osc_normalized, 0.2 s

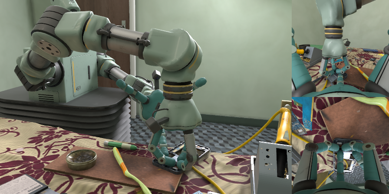R 590 -460 10, 4 -5 -100, -64 76 -6, 10, tips 0 -13 132, 11 6 132, -11 6 132. L 545 -415 127, 34 -88 34, -87 -16 47, 142, tips 0 109 127, 94 -54 129, -95 -55 130. Camera 665 -951 292, -28 93 -26, 96 29 0

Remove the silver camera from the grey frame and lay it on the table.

[0.000, 0.000, 0.000, 0.000, 0.000, 0.000, 0.84, 0.000, -0.006, 0.005, 0.000, 0.000, 0.000, 0.000, 0.000, 0.000, 0.000, -0.003, -0.002, 0.000, 0.000, 0.000, -1.00, 0.000, 0.000, 0.000, 0.000, 0.000, 0.000, -0.005, -0.001, -0.019]
